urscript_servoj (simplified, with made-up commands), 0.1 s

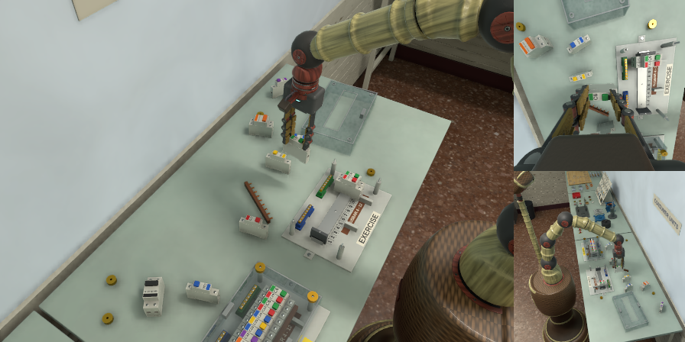R joints 20 11 23 92 0 53 87, 570 -192 185, 2 -1 -100, -96 28 -2, 43. Torso joints 246. Base. Camera 390 632 975, 23 -63 -74, -94 -34 0
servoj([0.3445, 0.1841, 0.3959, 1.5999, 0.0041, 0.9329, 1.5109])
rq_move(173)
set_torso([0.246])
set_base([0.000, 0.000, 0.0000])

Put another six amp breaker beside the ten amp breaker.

servoj([0.3644, 0.0407, 0.4352, 1.7588, 0.0023, 0.8943, 1.4560])
rq_move(192)
